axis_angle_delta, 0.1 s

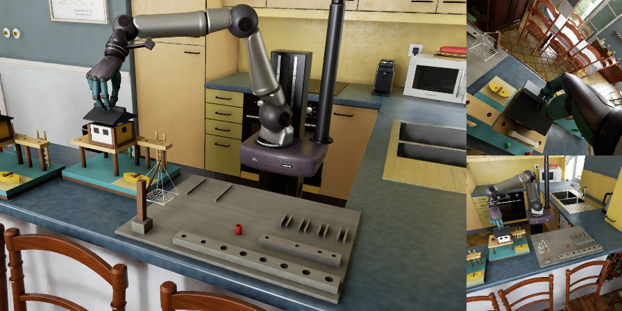R 501 -357 229, 2 0 -100, 100 4 2, 7, tips 16 35 124, 24 57 125, 6 56 125, -10 43 56, -22 42 51. Base. Camera 1315 393 496, -85 -37 -36, -41 91 3

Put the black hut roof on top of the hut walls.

position: 0.0 0.0 -0.7; rotation: -0.22 -0.21 0.95 1.0; gripper: 0.0; thumb: 0.2 1.9 -0.7; index: -0.2 -0.8 -0.3; middle: 0.0 -1.0 -0.5; ring: 0.0 -0.1 0.0; little: 0.0 0.0 0.0
base: 0.0 0.0 0.0
